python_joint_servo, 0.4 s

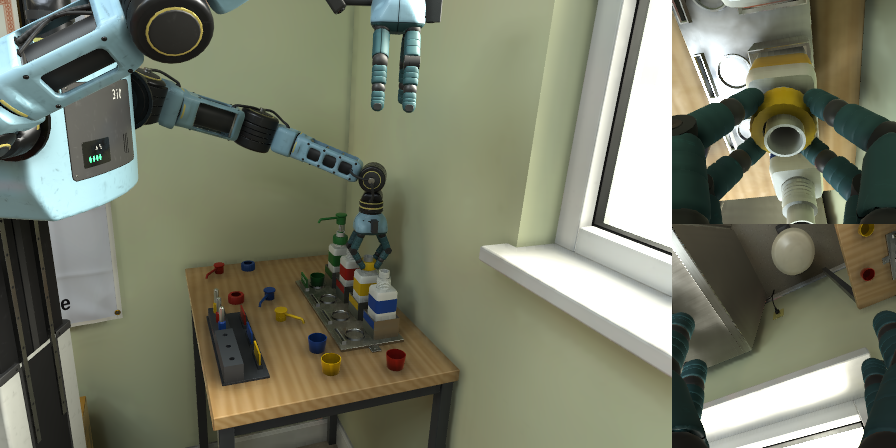R joints 123 -6 -130 16 -40 111 109, 577 -114 601, 0 0 -100, 0 100 0, 112, tips 19 -66 131, 19 66 131, -19 66 131, -19 -66 131. L joints 68 44 -87 48 -93 70 19, 563 411 157, 0 -1 -100, 97 26 0, 24, tips 19 20 130, 19 -20 130, -19 -19 130, -19 19 131. Torso joints 873. Base. Camera 553 -787 642, -6 95 -31, 100 7 4
right.servo_j([2.151, -0.097, -2.273, 0.283, -0.706, 1.940, 1.904])
right.gripper.move(0.112)
right.move_thumb(0.019, -0.066, 0.131)
right.move_index(0.019, 0.066, 0.131)
right.move_middle(-0.019, 0.066, 0.131)
right.move_ring(-0.019, -0.066, 0.131)
left.servo_j([1.190, 0.768, -1.512, 0.840, -1.627, 1.228, 0.333])
left.gripper.move(0.024)
left.move_thumb(0.019, 0.020, 0.130)
left.move_index(0.019, -0.020, 0.130)
left.move_middle(-0.019, -0.019, 0.130)
left.move_ring(-0.019, 0.019, 0.131)
torso.move(0.873)
base.move(0.000, 0.000, 0.000)

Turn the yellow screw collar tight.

right.servo_j([2.152, -0.096, -2.273, 0.286, -0.706, 1.939, 1.905])
left.servo_j([1.193, 0.758, -1.516, 0.827, -1.628, 1.237, -0.617])
left.gripper.move(0.008)
left.move_thumb(0.019, 0.010, 0.126)
left.move_index(0.019, -0.004, 0.124)
left.move_middle(-0.019, -0.005, 0.124)
left.move_ring(-0.019, 0.002, 0.124)
